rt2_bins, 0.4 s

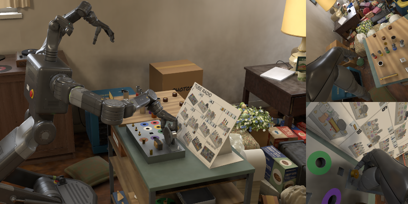R 512 -468 61, -14 -37 -92, 93 -37 0, 11, tips 15 29 125, 15 65 126, 7 45 69, -9 41 62, -21 40 56. L 434 192 404, 0 0 -100, -100 0 0, 96, tips 15 12 123, 21 -106 124, 4 -106 125, -13 -107 122, -28 -104 102. Base. Camera -415 -1997 1006, 44 81 -39, 88 -47 1

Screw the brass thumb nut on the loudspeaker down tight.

0 128 128 128 128 128 128 222 117 129 128 138 127 128 128 128 128 128 128 128 128 128 128 128 128 128 128 128 128 0 128 128 128 128 128 128 128 128 128 128 128 128 128 128 128 128 128 128
